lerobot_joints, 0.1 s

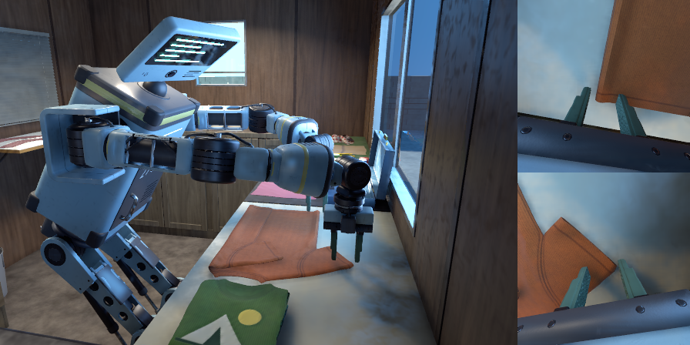R joints 119 17 -102 43 -82 81 -62, 687 -220 827, 0 -1 -100, 100 -5 0, 44. L joints 121 15 -103 67 -85 79 -43, 616 97 826, 1 1 -100, -100 7 -1, 40. Torso joints 362. Base. Camera 605 -1037 1256, -15 95 -27, 99 16 -1
{"right_j1.pos": 119.1, "right_j2.pos": 17.1, "right_j3.pos": -102.0, "right_j4.pos": 42.9, "right_j5.pos": -81.9, "right_j6.pos": 80.8, "right_j7.pos": -61.7, "right_grip.pos": 40, "left_j1.pos": 121.1, "left_j2.pos": 15.2, "left_j3.pos": -102.8, "left_j4.pos": 66.8, "left_j5.pos": -84.8, "left_j6.pos": 78.9, "left_j7.pos": -42.8, "left_grip.pos": 36, "t1.pos": 361.6, "forward.pos": 0.0, "left.pos": 0.0, "turn_left.pos": 0.0}

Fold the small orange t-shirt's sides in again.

{"right_j1.pos": 118.1, "right_j2.pos": 16.5, "right_j3.pos": -102.1, "right_j4.pos": 41.4, "right_j5.pos": -82.2, "right_j6.pos": 80.1, "right_j7.pos": -62.5, "right_grip.pos": 40, "left_j1.pos": 120.2, "left_j2.pos": 15.1, "left_j3.pos": -103.1, "left_j4.pos": 66.7, "left_j5.pos": -85.4, "left_j6.pos": 78.1, "left_j7.pos": -42.7, "left_grip.pos": 36, "t1.pos": 361.6, "forward.pos": 0.0, "left.pos": 0.0, "turn_left.pos": 0.0}
